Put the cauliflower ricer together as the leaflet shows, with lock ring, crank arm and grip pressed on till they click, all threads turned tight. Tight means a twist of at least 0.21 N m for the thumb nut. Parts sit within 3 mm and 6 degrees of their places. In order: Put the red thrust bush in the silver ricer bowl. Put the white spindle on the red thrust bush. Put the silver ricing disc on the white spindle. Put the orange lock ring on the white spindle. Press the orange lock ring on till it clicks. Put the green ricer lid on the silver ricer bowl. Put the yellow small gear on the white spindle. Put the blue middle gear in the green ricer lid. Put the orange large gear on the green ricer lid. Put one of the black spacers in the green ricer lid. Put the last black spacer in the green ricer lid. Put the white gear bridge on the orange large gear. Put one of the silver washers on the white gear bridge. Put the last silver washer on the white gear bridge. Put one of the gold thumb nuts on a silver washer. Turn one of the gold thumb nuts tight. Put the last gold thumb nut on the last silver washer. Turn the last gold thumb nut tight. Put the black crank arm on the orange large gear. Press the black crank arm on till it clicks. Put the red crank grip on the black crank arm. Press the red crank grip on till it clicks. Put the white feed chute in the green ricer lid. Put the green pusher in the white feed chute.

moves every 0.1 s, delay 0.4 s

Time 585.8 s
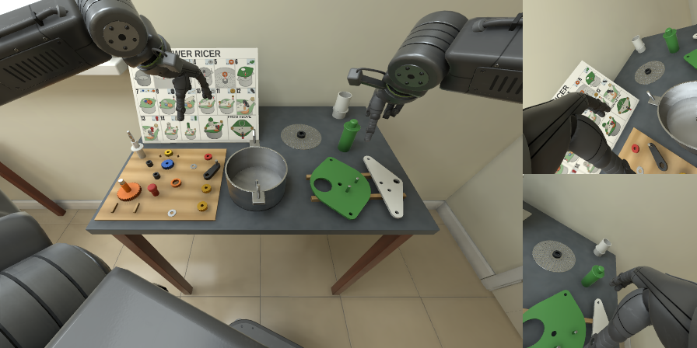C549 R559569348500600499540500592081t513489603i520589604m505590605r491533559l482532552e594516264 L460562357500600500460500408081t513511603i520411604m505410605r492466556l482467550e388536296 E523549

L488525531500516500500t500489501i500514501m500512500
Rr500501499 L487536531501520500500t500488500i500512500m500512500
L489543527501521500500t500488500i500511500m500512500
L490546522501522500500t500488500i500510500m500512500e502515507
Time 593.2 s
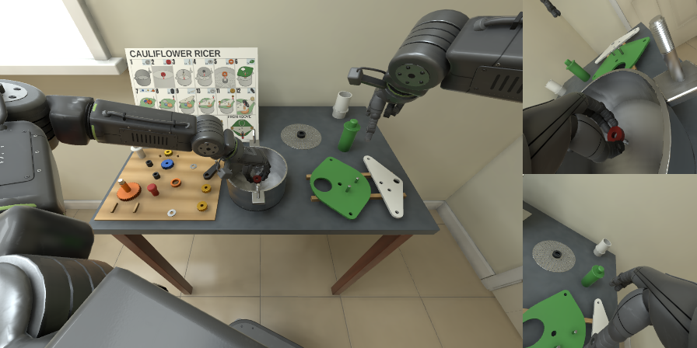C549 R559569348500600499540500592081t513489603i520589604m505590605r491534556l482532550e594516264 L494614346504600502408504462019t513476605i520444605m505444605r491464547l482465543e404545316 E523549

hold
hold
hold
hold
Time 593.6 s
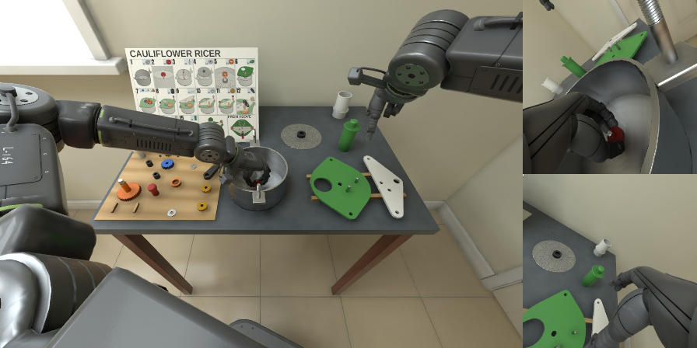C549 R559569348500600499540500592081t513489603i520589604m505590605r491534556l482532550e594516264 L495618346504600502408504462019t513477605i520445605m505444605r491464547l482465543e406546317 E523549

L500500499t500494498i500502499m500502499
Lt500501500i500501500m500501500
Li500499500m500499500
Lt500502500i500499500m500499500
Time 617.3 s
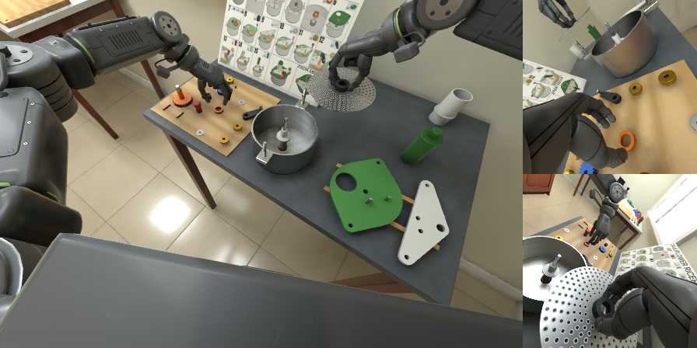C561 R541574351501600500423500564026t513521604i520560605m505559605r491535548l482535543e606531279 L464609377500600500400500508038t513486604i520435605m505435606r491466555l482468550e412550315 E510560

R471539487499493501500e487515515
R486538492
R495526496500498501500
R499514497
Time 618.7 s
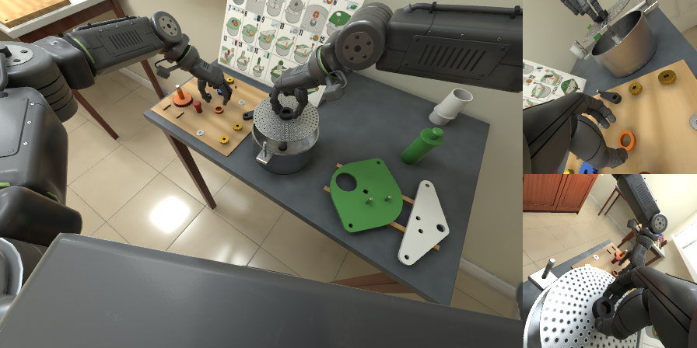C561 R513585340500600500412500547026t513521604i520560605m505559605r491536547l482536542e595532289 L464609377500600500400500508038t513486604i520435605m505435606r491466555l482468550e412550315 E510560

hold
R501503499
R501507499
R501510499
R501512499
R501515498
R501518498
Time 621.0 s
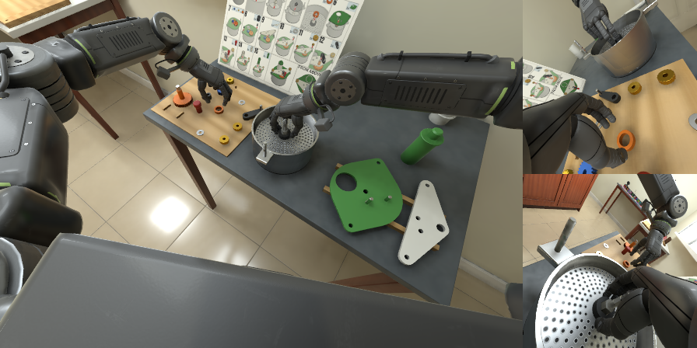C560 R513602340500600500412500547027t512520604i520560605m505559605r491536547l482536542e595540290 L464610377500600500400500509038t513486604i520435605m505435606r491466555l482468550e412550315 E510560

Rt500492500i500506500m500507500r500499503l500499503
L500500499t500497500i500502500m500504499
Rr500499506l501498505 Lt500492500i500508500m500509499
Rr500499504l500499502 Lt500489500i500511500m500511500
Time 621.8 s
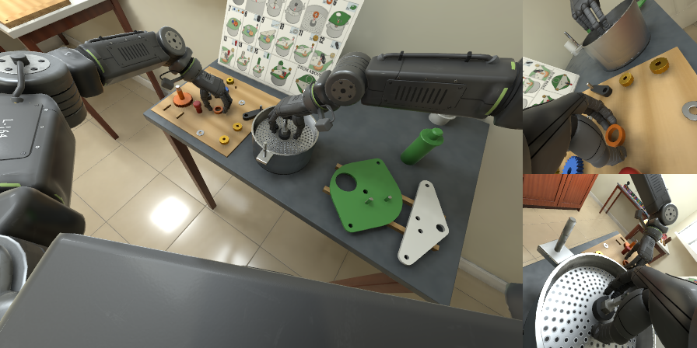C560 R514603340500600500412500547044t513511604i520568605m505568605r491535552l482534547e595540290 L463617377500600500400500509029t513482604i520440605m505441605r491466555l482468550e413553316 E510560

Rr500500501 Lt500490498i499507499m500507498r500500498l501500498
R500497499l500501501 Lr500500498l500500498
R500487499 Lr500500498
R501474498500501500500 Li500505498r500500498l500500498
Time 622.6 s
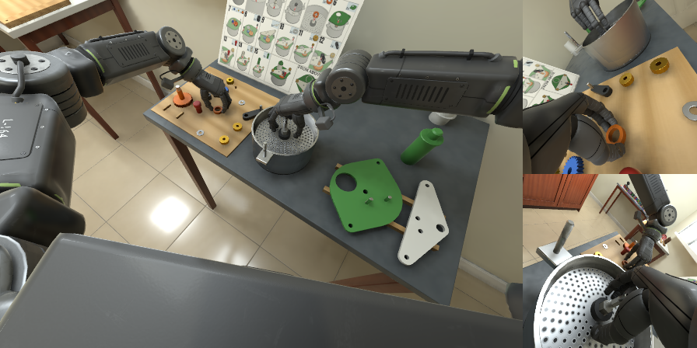C561 R513601340500600500412500547045t513511604i520568605m505568605r492534555l482533550e595540290 L463617377500600500400500509024t513479604i519442605m505443605r492466551l482467546e413553316 E510560

R548469464498501497500t500483499i500516499m500516500 L501490498
R556482459498501497500t500486499i500513499m500514500 L503479496
R559495457497501496500e541502449 L511464491i499505499r500499499
R560504456497501496500 L520453484
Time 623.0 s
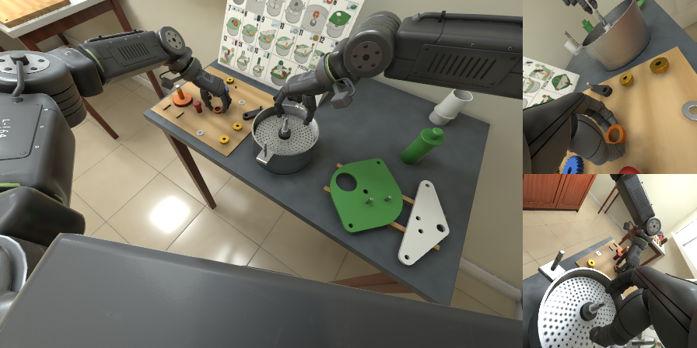C561 R518585337501600500412501548055t513506605i520573606m505573605r492534555l482533550e598533286 L463616377500600500400500509024t513479604i520442605m505442605r492466549l482466544e414553316 E510560

R559512456497501496500 L530449477e494470497
R558519456497501496500 L537449471
R556525458497501496500 L542452467
R554532460497501496500 L545456465
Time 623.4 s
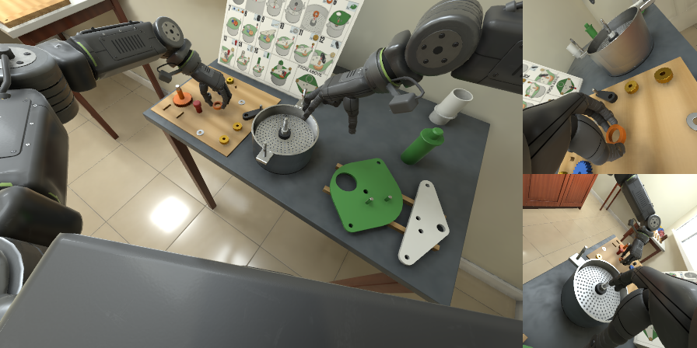C561 R535579325504600498413505549081t512490603i520589604m505589605r492534555l482533550e611530272 L465610376499600500400499509024t513479604i520442605m505442605r492465548l482465543e412550315 E510560

R547541465497501496500 L547459463e506474499
R538548471498501496500 L548462462e511473501
R525547480 L550466461
R513541489499500498500 L551469460
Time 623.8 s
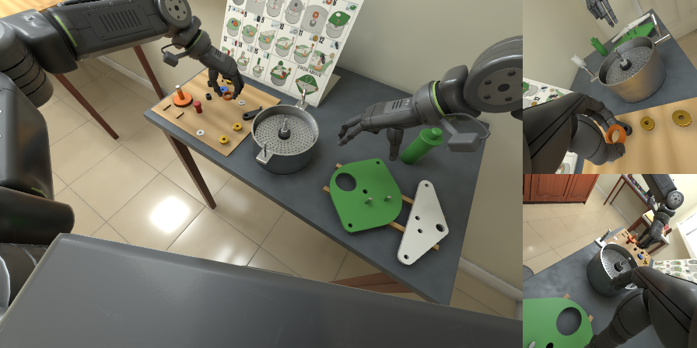C560 R553586312508600496414509550081t512489603i520589604m505590605r492534555l482533550e622536254 L477594367499600500400499509024t513479604i520442605m505442605r492464548l482465543e409541314 E510560

R505527495 L552475459
L552483459e524480505
L546497463e524486506
L536511470e522494507
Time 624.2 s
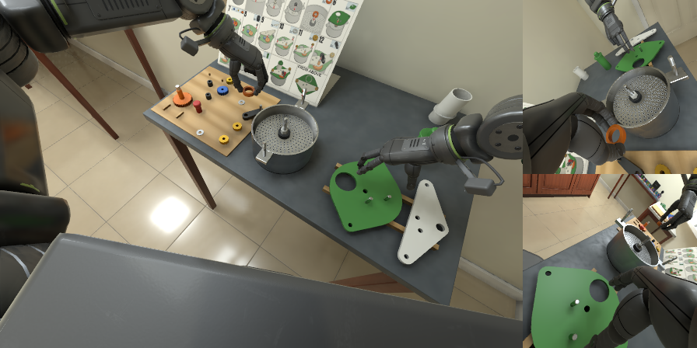C560 R565600304511599494415513551081t512489603i520589604m505590605r492534555l482533550e626544240 L492582356499600500400499509024t513479604i520442605m505442605r492464548l482465543e411532314 E510560

L522523481e516503507
L511528490
L503522495
hold
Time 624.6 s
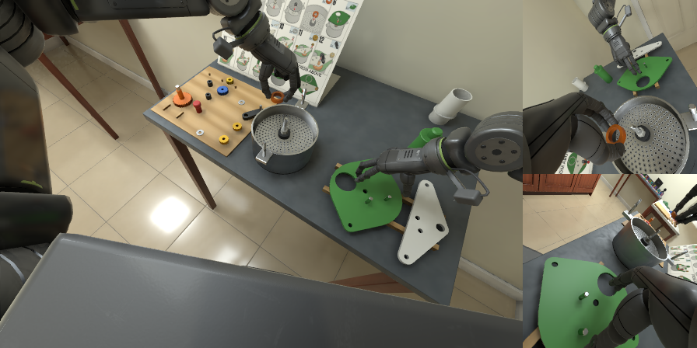C560 R566605303512599493415514550081t512489603i520589604m505590605r492534555l482533550e626545239 L508578344499600500400499509024t513479604i520442605m505442605r492464548l482465543e418526315 E510560

hold
hold
hold
hold
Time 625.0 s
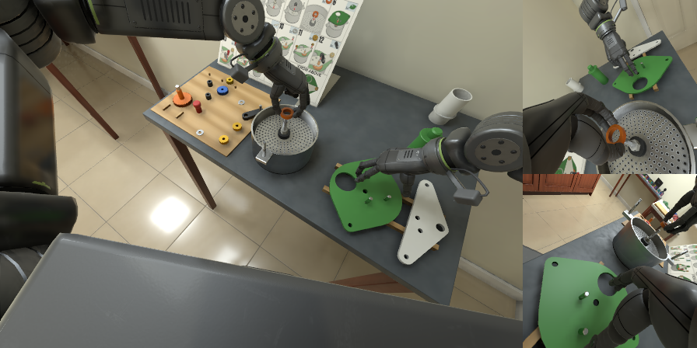C560 R566605303512599493415514550081t512489603i520589604m505590605r492534555l482533550e626545239 L512585340499600500400499509024t513479604i520442605m505442605r492464548l482465543e422527317 E510560

hold
R498500500 L499500500
L498500500
hold
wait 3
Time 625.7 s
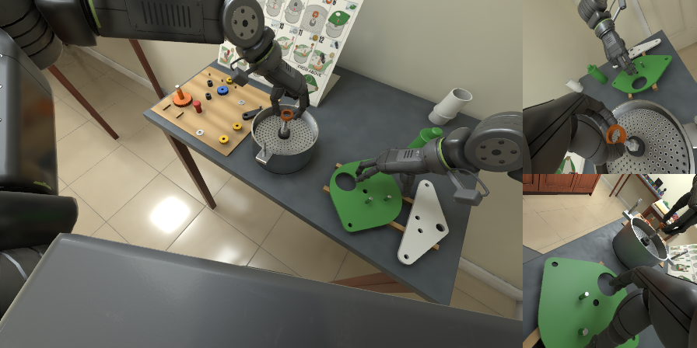C560 R565605303512599493415514550081t512489603i520589604m505590605r492534555l482533550e626545239 L512586340499600500400499509024t513479604i520442605m505442605r492464548l482465543e422528317 E510560

L499500500500500497500
L499501500499500495500
L499503500499500495500
L499506499499500496500
L500509499
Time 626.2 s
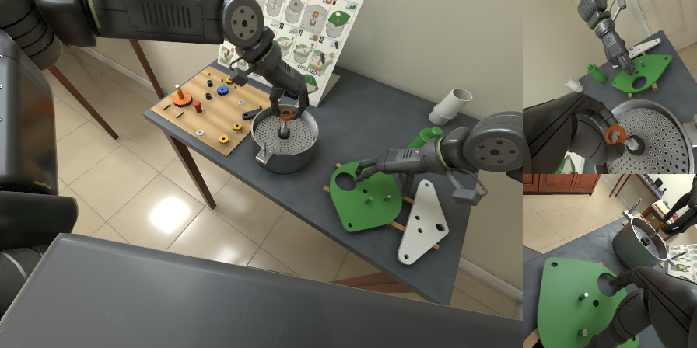C560 R565605303512599493415514550081t512489603i520589604m505590605r492534555l482533550e626545239 L512586340499600500400499509024t513479604i520442605m505442605r492464548l482465543e422528317 E510560

R499499499 L500512499
L500515499
L499518499
L499520499
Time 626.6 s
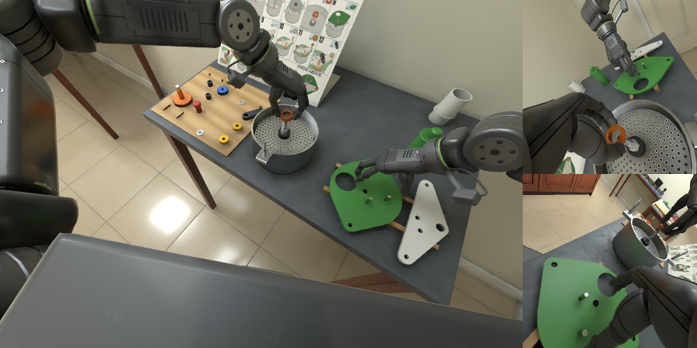C560 R565605303512599493415514550081t512489603i520589604m505590605r492534555l482533550e626545239 L512587341504600499400504509024t513479604i520442605m505442605r492464548l482465543e420530317 E510560

L499521499e503510503
L499519499t499489497i500504499r500499499l500499500e505507503
L499516499
L499511499
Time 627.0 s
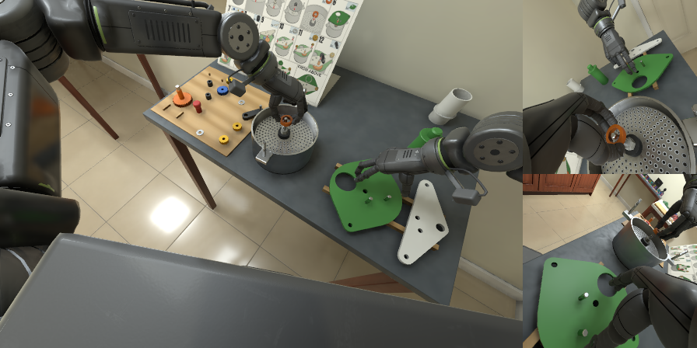C560 R565605303512599493415514550081t512489603i520589604m505590605r492534555l482533550e626545239 L513591341505600499401505509024t513479604i520442605m505442605r492464548l482465543e420533318 E510560

hold
hold
hold
L500499499t501492498i499503499m500505498
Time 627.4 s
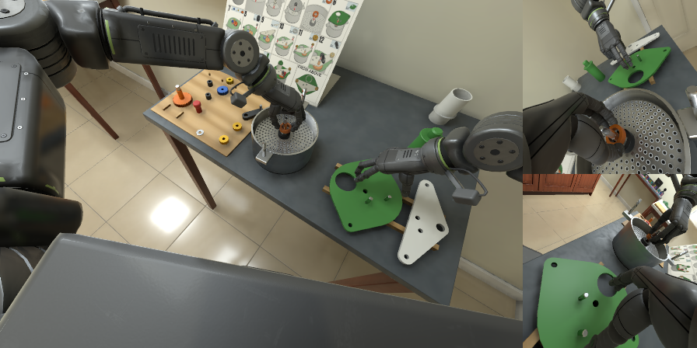C560 R565605303512599493415514550081t512489603i520589604m505590605r492534555l482533550e626545239 L513598341505600499401505509024t512479604i520442605m505442605r492464547l482465543e421535319 E510560

Lt500497500i500501500m500502500
Lt500501500i500499500m500499500
Lt500501500i500498500m500498500
L499499499t500501500i500498500m500498500
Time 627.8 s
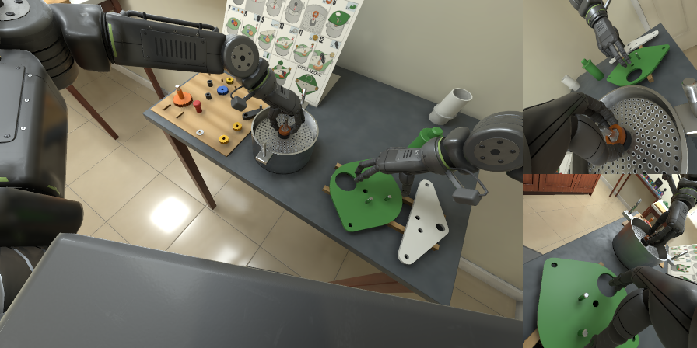C560 R565605303512599493415514550081t512489603i520589604m505590605r492534555l482533550e626545239 L513599341505600499401505509024t511479604i520442605m505442605r492463547l481465543e421536319 E510560

Lt500502500i500497500m500497500
Lt500503500i500497500m500497500
Lm500497500
L499496499500500501500t501502500r500501502l500501502
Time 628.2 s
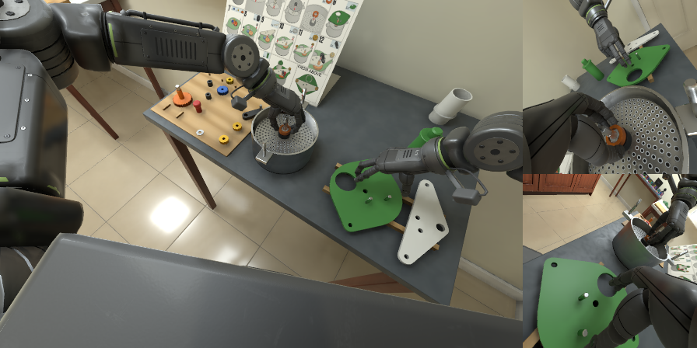C560 R565605303512599493415514550081t512489603i520589604m505590605r492534555l482533550e626545239 L513599341505600499401505509027t511481604i520441605m505441605r492463547l481465543e421536319 E510560

L499492500501500503500i500499500
L500489500501500504500t501501500r500502506l501502505
L500488500501500504500t501497500i500502500m500503500r500502507l501502506
Lt501495500i500508500m500505500
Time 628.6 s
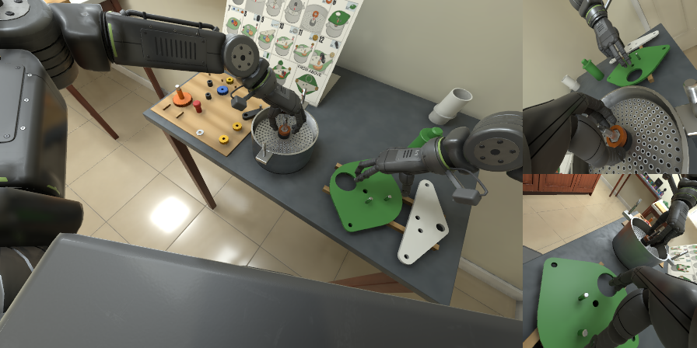C560 R565605303512599493415514550081t512489603i520589604m505590605r492534555l482533550e626545239 L513599341505600499401505509033t511483604i520438605m505437605r492464547l481465543e421536319 E510560

L499496499i500509500m500505500
Lt500496500i500504500m500505500
Lt500496500i499503500m500505500
Lt500496500m500504500
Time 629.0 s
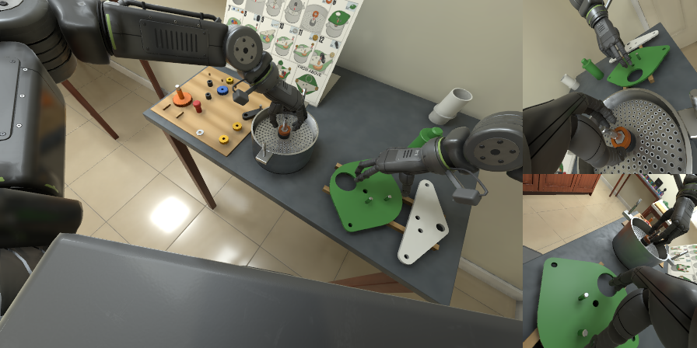C560 R565605303512599493415514550081t512489603i520589604m505590605r492534555l482533550e626545239 L513596341501600500400501509032t512483604i520438605m505438605r492466554l482467549e422533319 E510560

Lt500501500i500499500m500501500
L499502499t501493498i500503499m500504498r500500499l500500499
L499505499t500499500i500501500m500501500r499500500l500499500
L499508499t500493498i499503499m500503499
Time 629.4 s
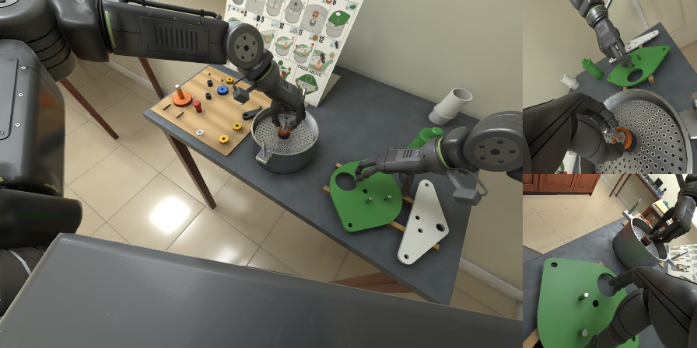C560 R565605303512599493415514550081t512489603i520589604m505590605r492534555l482533550e626545239 L513595341500600500400500509020t513478604i520445605m505445605r492466555l482467550e423532319 E510560

L499509499t501484495i499507498m500507497r500500498l500500498
L499509499t503474489i498512496m499513494l501500498
L499510499
L500510499t502484493i499509497m500505498r500500498l501500498
Lt502490496i500506498m501498502r500500498
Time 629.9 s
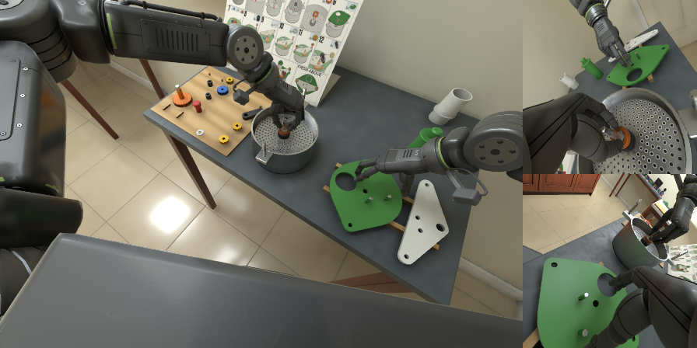C560 R565605303512599493415514550081t512489603i520589604m505590605r492534555l482533550e626545239 L512597341500600500400500509013t513474604i520447605m505448605r491466555l482467550e423533319 E510560

Lt501495499i500504500m501496503r500500498l500500498
Lt500499500i500502500m500495503r500500498l500500498
Lt500501501i500500501m500495502r500500498
Lt500503501i500499501m500495502r500499498l500499498
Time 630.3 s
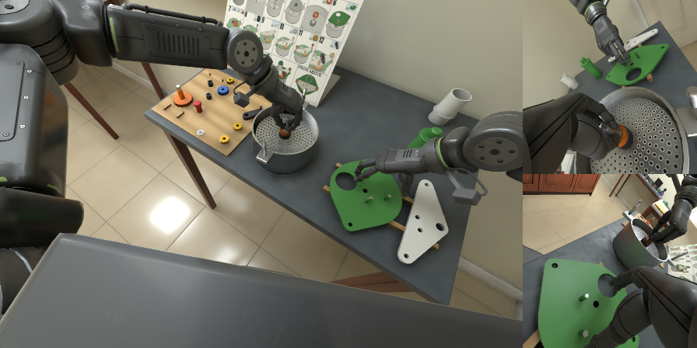C560 R565605304512599494415514550081t512489603i520589604m505590605r492534555l482533550e626545240 L513598341501600500400501509000t513466601i519450604m504458600r492466553l483467548e423534320 E510560

Lt500504502i500498502m500494503l500499499
L499510499t499505502r500499500l500499501
Li500496502r500500502l500500502
L499511499t500505502m501495502r500500503l500501502
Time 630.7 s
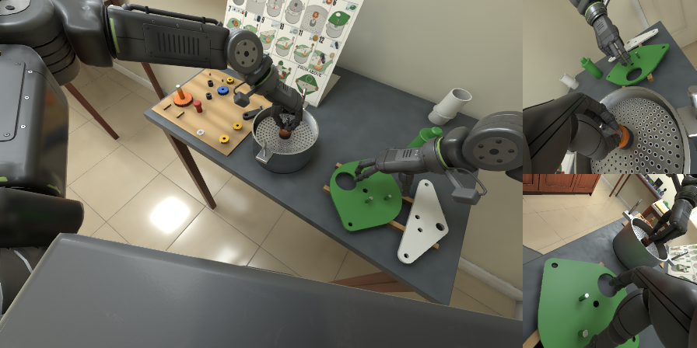C560 R565605304512599493415514550081t512489603i520589604m505590605r492534555l482533550e626545240 L513598341501600500400501509001t513467602i520451603m505456602r492467550l482467545e423534320 E510560

Ll500501502
Lr500500502
Ll501500502
Lt500505502r500500502
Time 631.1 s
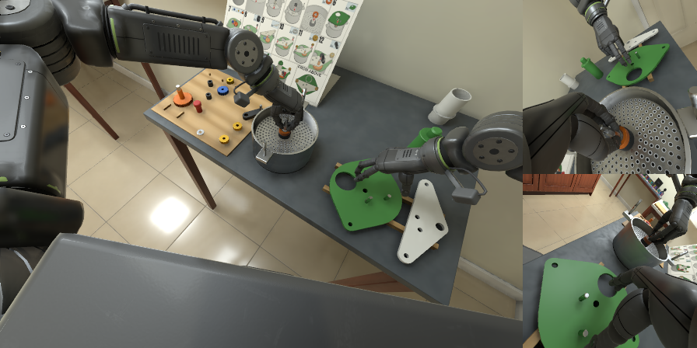C560 R565605304512599493415514550081t512489603i520589604m505590605r492534555l482533550e626545240 L513598342501600500400501509004t513469602i519452604m505453603r492466550l482466545e423534320 E510560

hold
L499510500
L499506500
L499501499t500504501i501496501m500498501
L499496499t500501500i500499500m500499500
L499493499e501492499
L499492499e501492499
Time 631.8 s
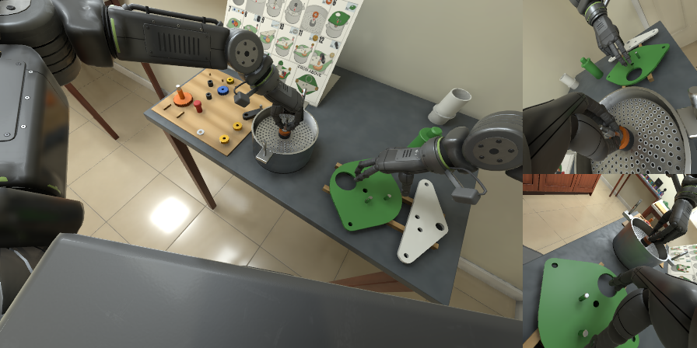C560 R565605304512599493415514550081t512489603i520589604m505590605r492534555l482533550e626545240 L513598342501600500400501509004t512469602i519452604m505451603r492466554l483467548e423535320 E510560

Lt500501500i500499500m500498500e501493499
Lt500502500i500498500m500497500
Lt500507500i500493500m500493500
Lt500513501i500488501m500488501r500500501l500500501
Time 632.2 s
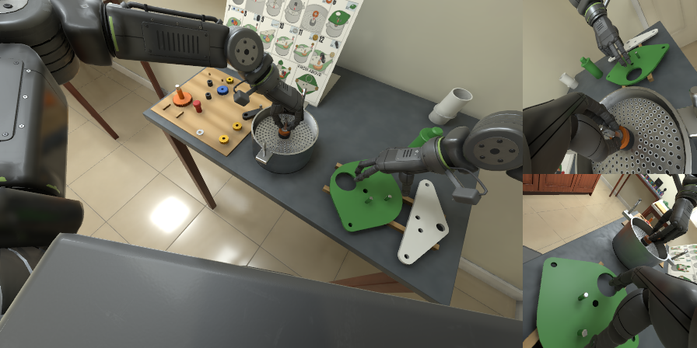C560 R565605304512599493415514550081t512489603i520589604m505590605r492534555l482533550e626545239 L513597341500600499400501509007t512471603i519451604m505450604r492466554l483467549e423534319 E510560

Li501489501m500489501
L499503499t500508501i501492501m500493501
L499507499m500497501
L499510499t501502501
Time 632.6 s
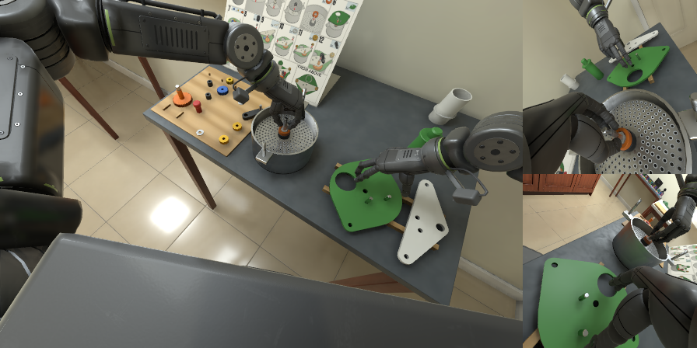C560 R565605303512599493415514550081t512489603i520589604m505590605r492534555l482533550e626545239 L512596341500600500400500509013t512473603i519448604m505447604r492466554l483467549e423532319 E510560

L499510499r500500501
L499507499
hold
hold
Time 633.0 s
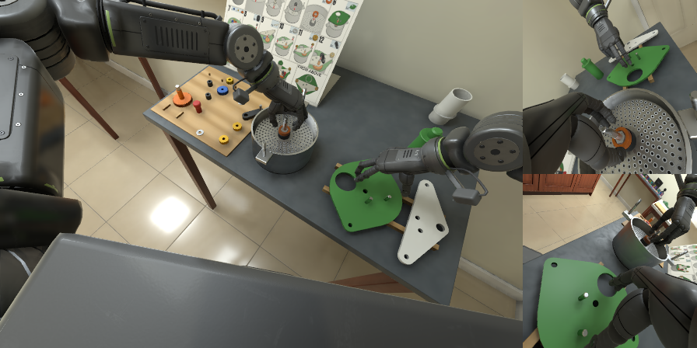C560 R565605303512599493415514550081t512489603i520589604m505590605r492534555l482533550e626545239 L512596341500600500400500509035t512484604i520436605m505436605r492466555l482467549e423532319 E510560

Lt500496500i500503500m500503500
Lt500491500i500509500m500509500
Lt500497500i500502500m500501500
Lt500493499i499503499m500503499r500500499
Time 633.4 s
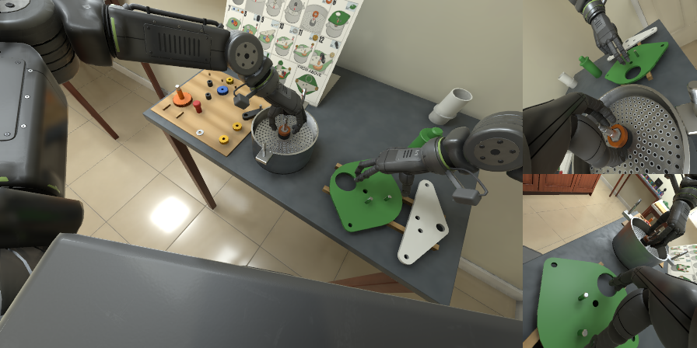C560 R565605303512599493415514550081t512489603i520589604m505590605r492534555l482533550e626545239 L512599341500600500400500509037t513486605i520436605m505436605r492466556l482467549e423534319 E510560

Lt500500499i500501500m500504500r500501500
Li499500500
Lt500499500m500499500
Lt500492499i500502499m500500499r500500499
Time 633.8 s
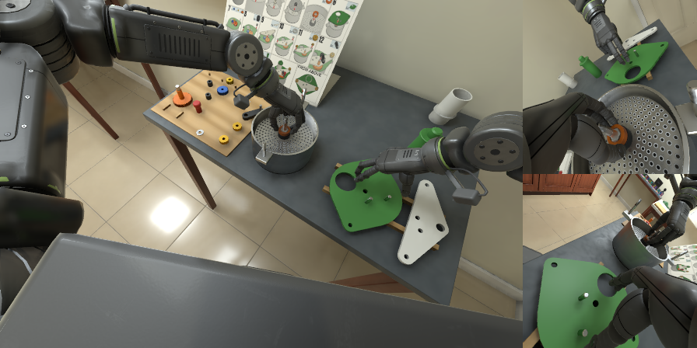C560 R565605303512599493415514550081t512489603i520589604m505590605r492534555l482533550e626545239 L512599341500600500400500509028t513481605i520440605m505440605r492466556l482467550e423534319 E510560

L499500499t501489498i500503499m500501498r500500497l500500498
Lt500493499m500502499
Lt500493499i500504500m500503499r500500497l500500498
L499498499l500500498
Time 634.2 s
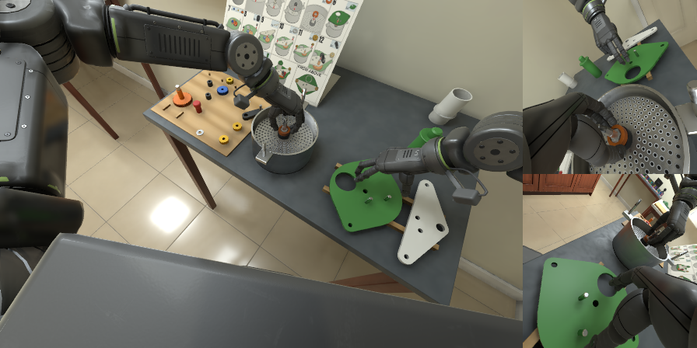C560 R565605303512599493415514550081t512489603i520589604m505590605r492534555l482533550e626545239 L512599341500600500400500509027t513481604i519440605m505442605r492467556l482467549e423534319 E510560

L499497499i499505499m500504499r500500498
L499496499t501492498r500500498l500500498
L500495499
Lr500499498l500499498
hold
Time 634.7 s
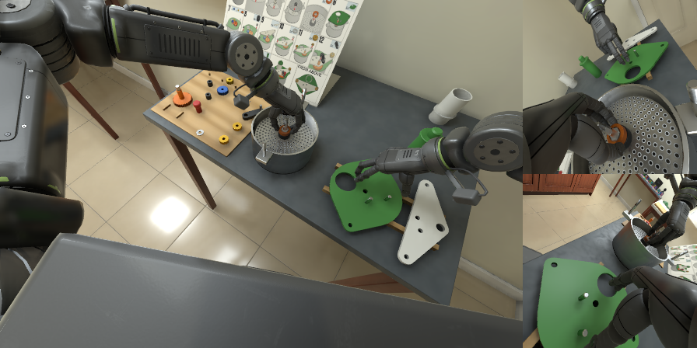C560 R565605303512599493415514550081t512489603i520589604m505590605r492534555l482533550e626545239 L512599341500600500400500509025t513478604i520441605m505441605r492467552l482467547e423534319 E510560

hold
L499499499r499499499l500499499
hold
hold
